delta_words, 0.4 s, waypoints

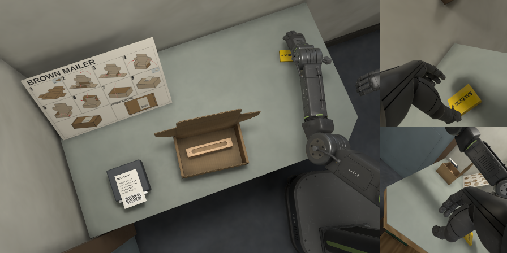R 608 1219 355, -19 98 -6, -92 -20 -35, 27, tips 13 20 104, 17 59 105, 4 59 105, -10 59 102, -23 61 92. L 384 1268 526, 0 100 4, 4 4 -100, 65, tips 13 0 104, 18 -78 106, 3 -78 105, -11 -78 102, -23 -79 90. Base. Camera 2092, 1 98 19, 100 -1 0

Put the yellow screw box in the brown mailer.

R right 0 tipaway 0t500500500i500500499m500500500l501501500 L right 2 down 56 away 5 tipaway 0 close 1t500500500i500500500m500500500r500500500l500500500 B500500500
